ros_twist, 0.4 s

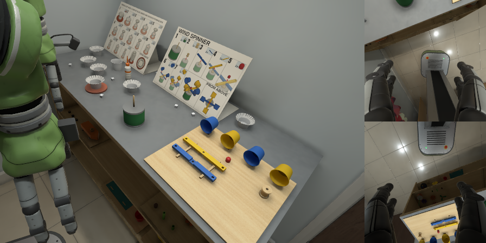R 360 -145 234, 0 0 -100, 0 100 0, 126, tips 18 -74 147, 18 74 147, -18 74 147, -18 -74 147. L 351 166 233, 0 0 -100, 0 -100 0, 126, tips 18 74 147, 18 -74 147, -18 -74 147, -18 74 147. Base. Camera 434 -400 568, 39 67 -63, 91 -41 12

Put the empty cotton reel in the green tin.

right_twist: {linear: {x: -0.006, y: 0.003, z: 0.001}, angular: {x: 0.00, y: 0.00, z: 0.00}}
right_gripper: {position: 0.126}
right_thumb: {thumb_x: 0.000, thumb_y: 0.000, thumb_z: 0.000}
right_index: {index_x: 0.000, index_y: 0.000, index_z: 0.000}
right_middle: {middle_x: 0.000, middle_y: 0.000, middle_z: 0.000}
right_ring: {ring_x: 0.000, ring_y: 0.000, ring_z: 0.000}
left_twist: {linear: {x: -0.006, y: 0.003, z: 0.001}, angular: {x: 0.00, y: 0.00, z: 0.00}}
left_gripper: {position: 0.126}
left_thumb: {thumb_x: 0.000, thumb_y: 0.000, thumb_z: 0.000}
left_index: {index_x: 0.000, index_y: 0.000, index_z: 0.000}
left_middle: {middle_x: 0.000, middle_y: 0.000, middle_z: 0.000}
left_ring: {ring_x: 0.000, ring_y: 0.000, ring_z: 0.000}
cmd_vel: {linear: {x: 0.020, y: -0.010}, angular: {z: 0.048}}
